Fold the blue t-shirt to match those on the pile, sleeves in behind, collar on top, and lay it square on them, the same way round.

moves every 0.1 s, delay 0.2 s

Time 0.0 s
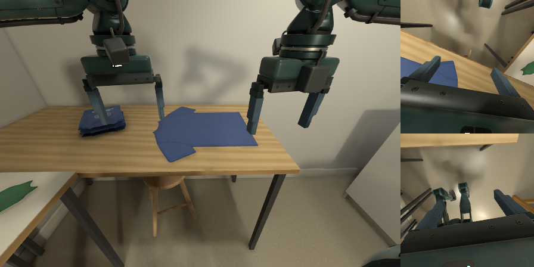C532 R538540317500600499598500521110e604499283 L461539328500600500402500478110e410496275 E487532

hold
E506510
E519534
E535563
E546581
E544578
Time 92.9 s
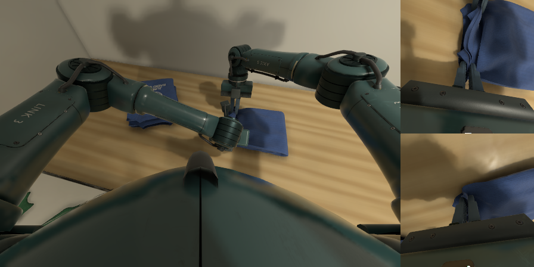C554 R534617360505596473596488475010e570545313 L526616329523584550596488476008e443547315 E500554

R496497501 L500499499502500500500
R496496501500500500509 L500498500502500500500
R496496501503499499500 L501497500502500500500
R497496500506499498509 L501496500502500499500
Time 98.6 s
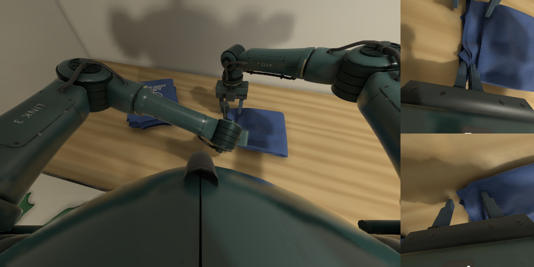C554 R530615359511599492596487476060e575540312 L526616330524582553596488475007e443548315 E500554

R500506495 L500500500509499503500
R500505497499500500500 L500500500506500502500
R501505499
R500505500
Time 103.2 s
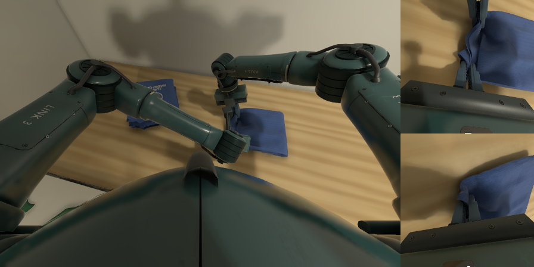C554 R537617355534593485590463477007e568540313 L526614329521575562597494475007e447546315 E500554

R503480498 L504482499498500497500
R503481498499500501500 L505481499498500497500
R504480498498501502500 L505480499498500497500
R504479498 L505480499498500497500
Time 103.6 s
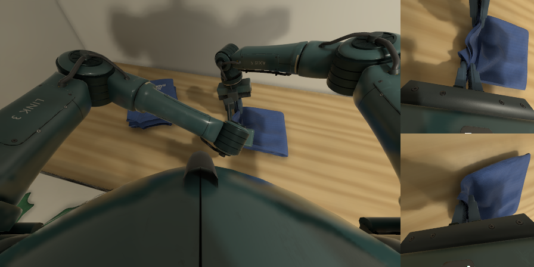C554 R538611355532593484591465477007e571536313 L528607329524576560596489476006e446544315 E500554

R505477498500500503500 L506478498499500499500
R505476498501500504500 L508476498
R508474498501500505500 L509474498500500502500e511483500
R508474498501500505500 L509473498500500502500
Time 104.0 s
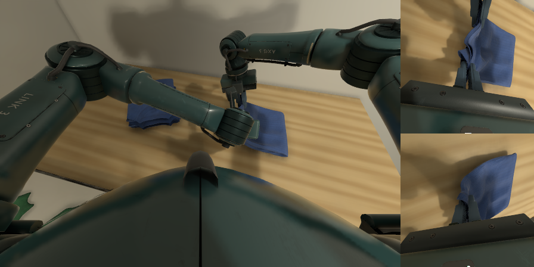C554 R539602354530594482592467477007e575531312 L530599328526577558596485476006e445540315 E500554

R507473498501500505500 L509472497501500502500
R506473498501500505500 L508472498
R505473499501500505500 L507472499500500502500
R504475499501500505500 L505474499500500502500
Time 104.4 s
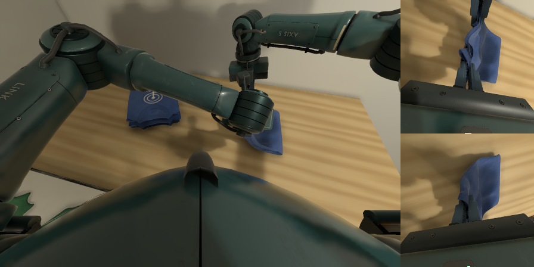C554 R543590353522596484594475476007e584525308 L534586327524577559596488476006e450532315 E500554

R501475500501500506500 L502475500501500503500
R499476500502500508500 L500475500501500504500
R498477501502500508500 L499476501501500505500
R497478501502500508500 L498477501502500505500
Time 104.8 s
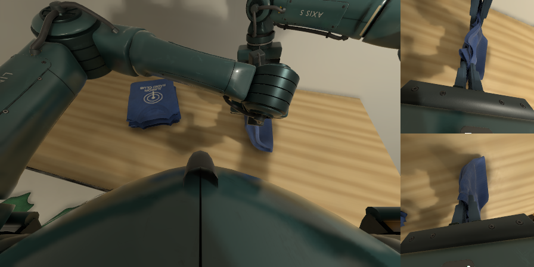C554 R544579353514598486596483476007e589521305 L536575327521577559597492476006e452525314 E500554

R495479501502500508500 L497478501502500505500
R495479501502500509500e507492494 L497478501501500505500e504482496
R494479501502500509500 L497478501501500505500
R494479501502500509500 L496479501502500505500
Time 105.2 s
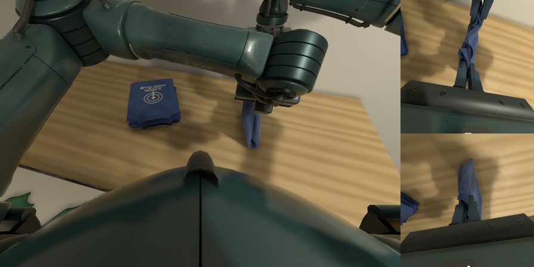C554 R543571353503599489597494476007e592519304 L535566327517578561597498476006e453521313 E500554

R491479502502500509500 L493480502502500507500
R488479503502500509500 L490479503502500508500
R485480504502500509500 L487479503502500509500
R482480504502500509500 L483480504502500509500
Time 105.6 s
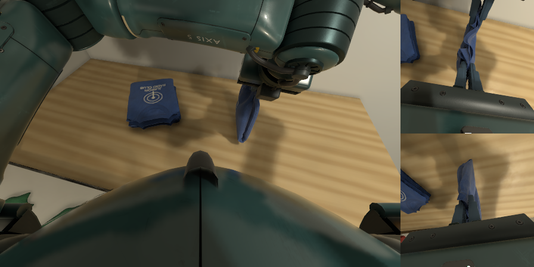C554 R539561354489599493597509476007e594516301 L532556328509577563597508476006e455512311 E500554

R480480505502500509500 L480481505502500509500
R479482505502500508500 L479482506502500509500e490480494
R486488504502500505500 L486488504e494483494
R495496501 L495496501501500502500e498493497
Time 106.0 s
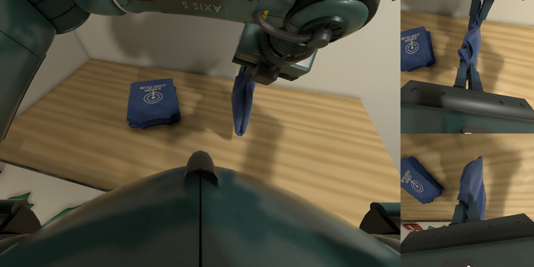C554 R533554356478597495595520476007e592515302 L526549329501576565595520476006e453508310 E500554

R500500500500500501500
R500500500
hold
L500500500
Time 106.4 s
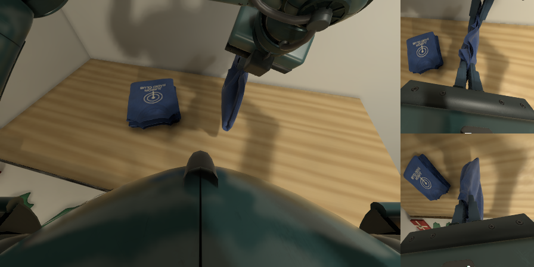C554 R529551357474596497594525476007e591515303 L523546330497575566594525476006e451503308 E500554

hold
hold
hold
hold
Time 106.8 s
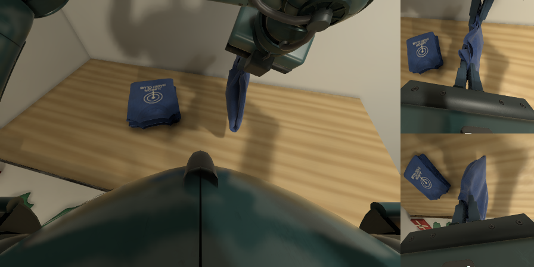C554 R529551357473596496594525476007e591515303 L523546330497575566594525476006e451504308 E500554

hold
hold
hold
hold
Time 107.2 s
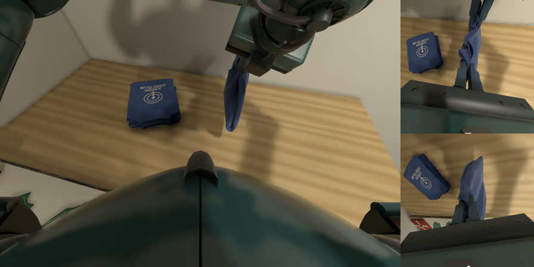C554 R529551357473596496594525476007e591515303 L523546330497575566594525476006e451504308 E500554

hold
hold
hold
hold
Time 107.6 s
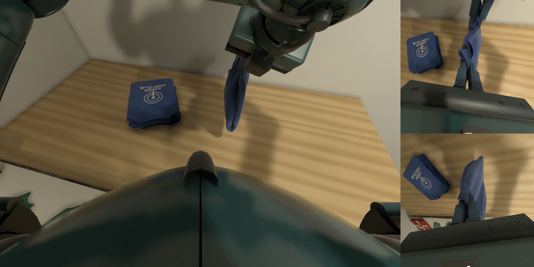C554 R529551357474596496594525476007e591515303 L523546330497575566594525476006e451504308 E500554

R497500501500501501500 L496499501500501501500
R494499502500503502500 L492499503501502502500
R491499504501504503500 L488499505501503502500
R489499505501504503500 L485499505501504503500
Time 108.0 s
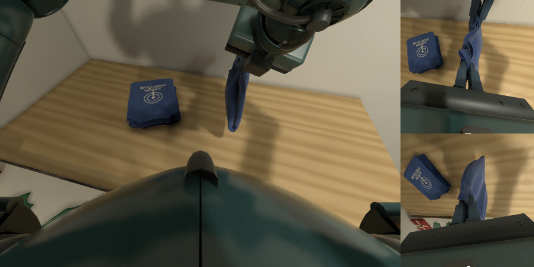C554 R529551357473596497594525476007e591515303 L522546330497575566594525475006e450504308 E500554

R488499505501505503500 L483499506501505503500
R486498506501506504500 L481498507501506504500
R485498507502506505500 L479498509501507505500
R483498508502507505500 L477498510502507505500
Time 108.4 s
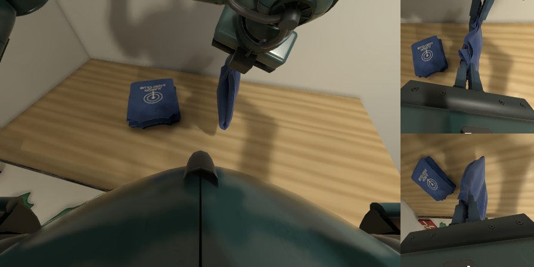C554 R525550358469595499591529471007e590515304 L517546332498574567591529471006e444503309 E500554

R481498508502508505500 L474498511502507505500
R480498509502509506500 L472498511502508505500
R479498510503509506500 L471498513502509506500
R478498511503509506500e493497502 L470499514503510506500
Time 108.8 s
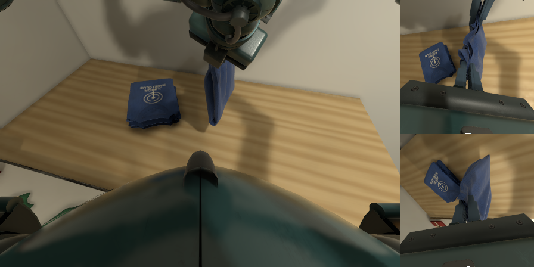C554 R518549362463593505585536462007e587515305 L507545337500572569586536463006e433503308 E500554

R476498512504510507500 L469499515504510506500
R476498512504510507500 L468499516504510506500
R476499512504510507500 L467499518504510507500
R475498513505511507500 L466499519504511507500
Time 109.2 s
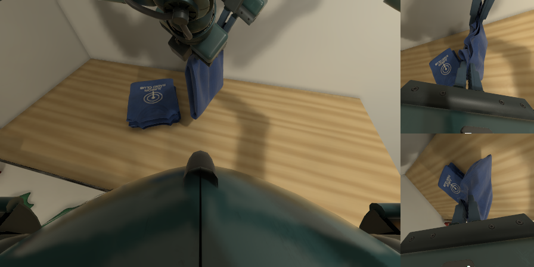C554 R509549366457589514576545453007e585515306 L495544342503569572576545453006e418505306 E500554

R475499514505512507500 L466499519505511506500
R474499514506512507500 L465500520505512506500e461511479
R475500514506512506500 L465501521506512506500e464511477
R475500514506511506500 L467500522506511506500
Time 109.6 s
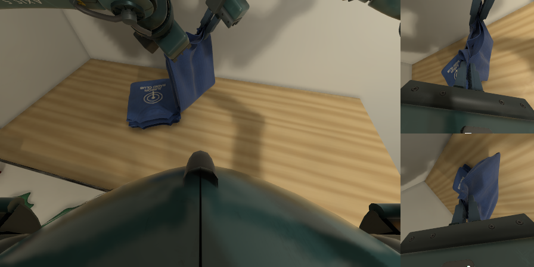C554 R498548372452583527563555445007e580515308 L481544350508566575564554445006e402509300 E500554

R476501515506511506500 L467501522506511506500
R476502516506512506500 L468502523506512505500
R476502515507512505500 L468503523507512505500
R476501515507511504500 L469502523507511505500
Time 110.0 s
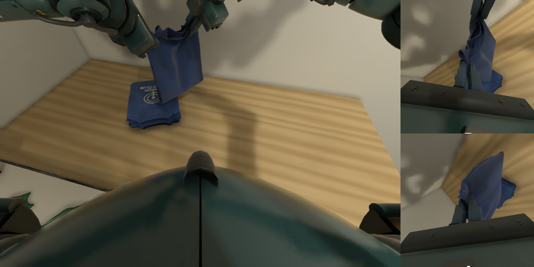C554 R488549378451576542549564441007e575515309 L467544359516560578549564441006e388515291 E500554

R478502515507511504500 L471502523507510504500
R479503515507511505500 L472503523507510504500
R479503514507510504500 L473504523506510503500
R480503513506510504500 L474503522506510503500e492505489
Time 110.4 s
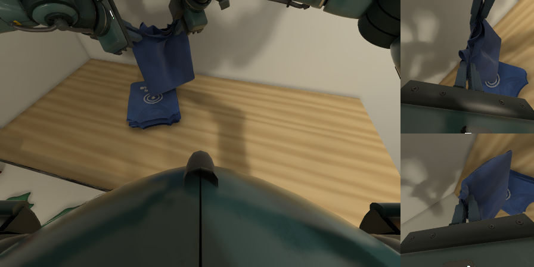C554 R478550384454569557535572440007e566514311 L454545369525554581535573441006e379521282 E500554

R481503513506509503500 L477503521506510503500e494502491
R483503512506509503500 L478503520506509503500
R484503512506508502500 L480503519506508502500
R485502511505507502500 L482503518505507502500
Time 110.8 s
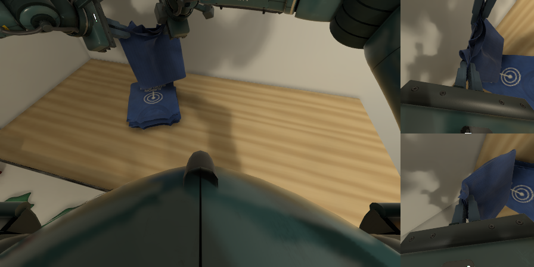C554 R470551390460561568523579443007e555514312 L443547378534548581523579443006e375524278 E500554

R486502510505507502500 L484503516505507502500
R488502509504507502500 L486502515505506502500
R490503508504506501500 L487501513504505501500
R491502507504504501500 L489501512503505501500
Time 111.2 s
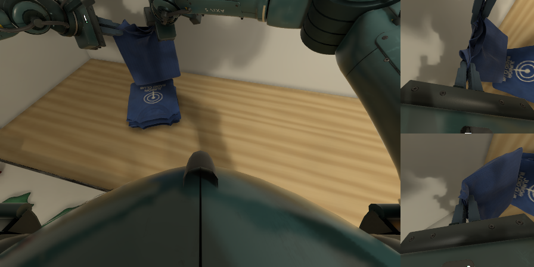C554 R463552395466554577515584447007e545516311 L436549386541544580515583447006e375526277 E500554

R493501506503503501500 L491502509503504501500
R494500504502503500500 L493502507503503501500
R497500502501502500500 L496501504
L499499502501501500500
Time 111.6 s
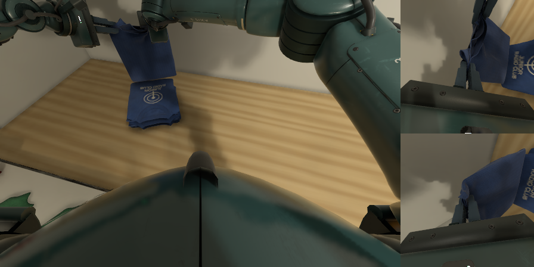C554 R459553398470550581510586451007e538519311 L431549391546540579511586450006e375529279 E500554

hold
hold
hold
hold
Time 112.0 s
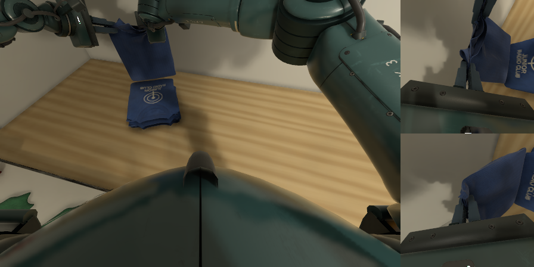C554 R459553398472549582509587451007e536519310 L430549392548539579509587451006e375530279 E500554

hold
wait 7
R499500501
R498501503 L499500501
R497502505 L498501502
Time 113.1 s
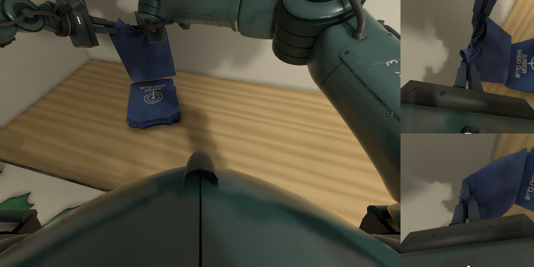C554 R459553398472549582509587451007e536519310 L430549392548539579509587451006e375530279 E500554

R497503507 L497501502
R497504506 L498502501
R498505504 L499502500
R499505502 L499502500
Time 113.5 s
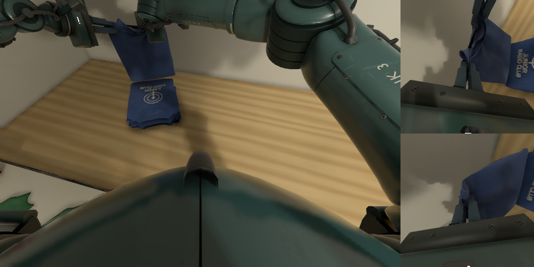C554 R458554401472549582509587451007e533522310 L429550392548539579509587452006e375530279 E500554

R499506500 L499503500
R499507499 L500506499
R500508498 L501508498
R501509498 L501509497
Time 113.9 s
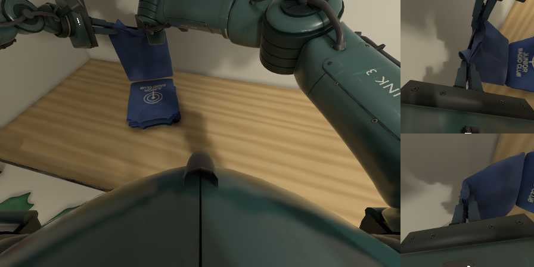C554 R457556401472549582509587451007e532523310 L429551392548539579509587451006e375531279 E500554

R501508497 L500509496
R500508495 L500509496
R501507493 L501508494
R503507492 L502508492
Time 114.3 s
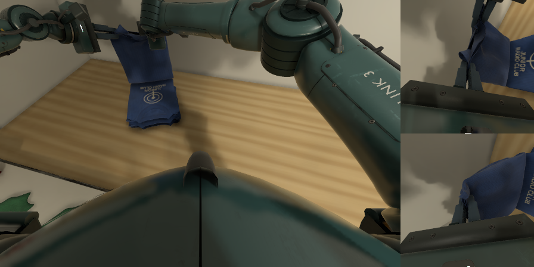C554 R457560400472549582509587451007e533524310 L429554391548539579509587451006e375532278 E500554

R503507490 L502507490
R502507488e507493501 L503508489
R502506487 L502507487
R503506487 L503507487
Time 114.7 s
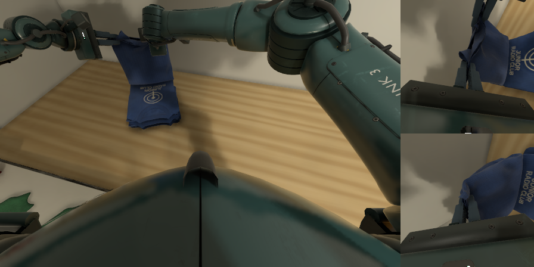C554 R458563397472549582509587451007e536524311 L430558388548539579509587451006e373532276 E500554

R502504491 L502505491
L501502497
R500500500
hold
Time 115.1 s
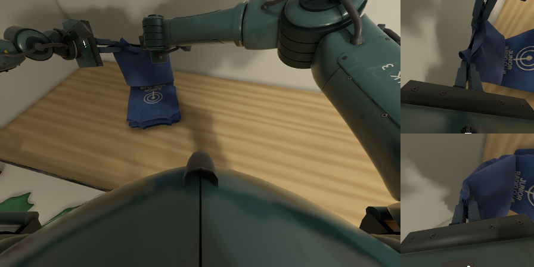C554 R459565392472549582509587451007e539521311 L430560384548539579509587452006e372532273 E500554

hold
hold
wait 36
R501504495 L501505495
R502509490 L502510490
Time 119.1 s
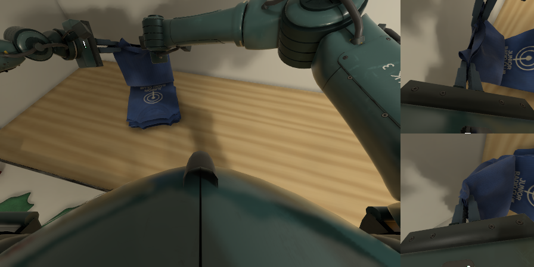C554 R459565392472549582509587451007e539521311 L430560384548539579509587451006e372532273 E500554

R502511488501500500500 L503512487e496497491
R502511488 L503512487e496499492
R503511488 L503512487e497501493
R503512487 L502513487501500500500
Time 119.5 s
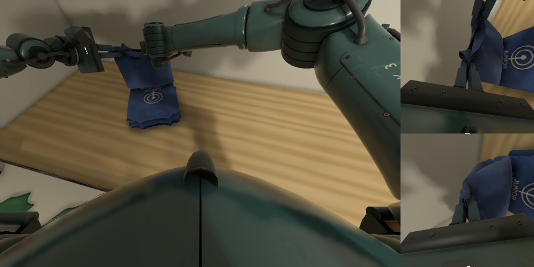C554 R459568389472549583509587452007e540522312 L431564380547539579509587451006e371532271 E500554

R502512487 L502512487
R502511488501500500500 L503513487
R503511489 L503513487
R503512489 L503512487
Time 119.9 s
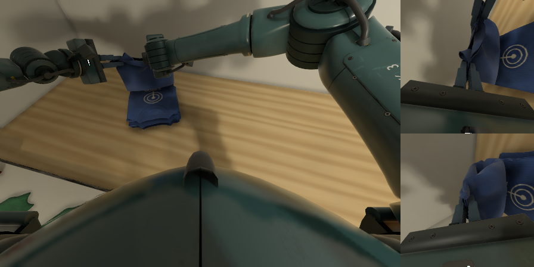C554 R460573383472549583509587452007e543522312 L432569375547538579509588453006e369534268 E500554

R502512488 L503513487
R502512488 L503513487
R502512488 L503513488
R502512489501500501500 L502513488501500500500
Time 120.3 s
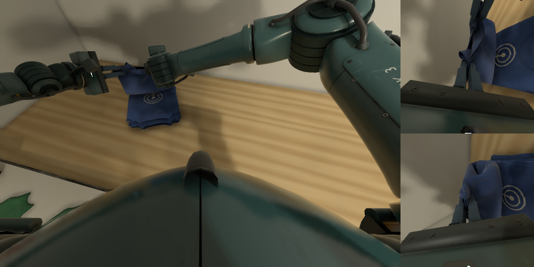C554 R461578379472548583509588453007e544524313 L433574370547538579509587452006e368537264 E500554

R502512488 L502514487
R503512489 L503513487
R502507493 L501508492
hold
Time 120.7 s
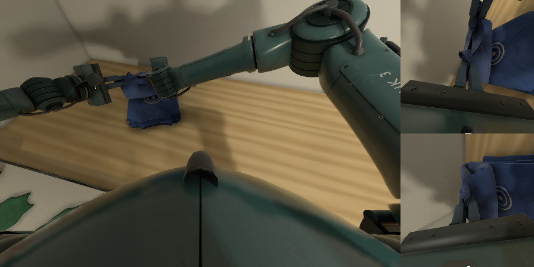C554 R462583373471547584509588453007e546527313 L434580364547537580509588453006e367542260 E500554

L500500500
hold
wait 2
R500505496 L501506496
R501510492 L502511491
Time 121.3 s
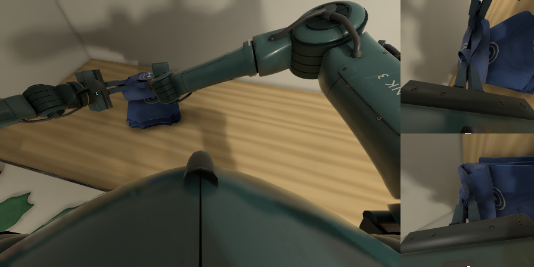C554 R463584372471547584509588453007e546528314 L434581362547537580509588453006e367542259 E500554

R502512489501500500500 L502513488501500500500
R502511490 L502513488e500513491
R502511490 L502513489e500513491
R502511490 L502512490e500512491
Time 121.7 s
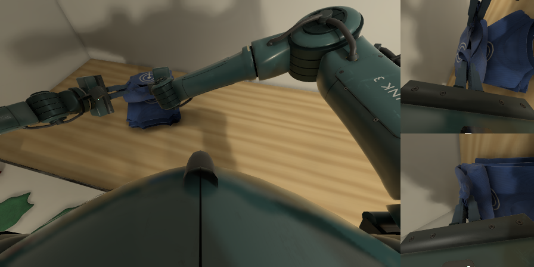C554 R463588369471547584509588454007e546529314 L435585359547537580509588454006e366544257 E500554

R502510490 L502511490e500511491
R502510491501501500500 L503511490501500500500e501513491
R502510491 L503512490e502517489
R501510491 L502511490e502517488
